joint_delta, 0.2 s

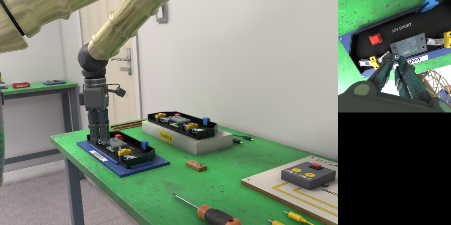R joints 115 12 61 127 98 57 141, 467 107 59, 0 1 -100, -57 -82 -1, 13. Torso joints 590. Camera 107 -867 350, 52 83 -22, 84 -54 -4

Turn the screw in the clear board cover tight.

R490512506510490511259500
